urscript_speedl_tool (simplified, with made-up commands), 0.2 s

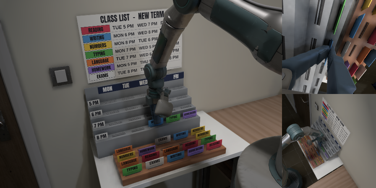R 40 509 875, -1 100 4, 34 4 -94, 1. Camera 591, -3 39 92, 100 7 0

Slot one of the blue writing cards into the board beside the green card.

speedl(in_tool([0.000, 0.007, -0.003, 0.00, 0.00, -0.04]), a=5)
rq_move(243)
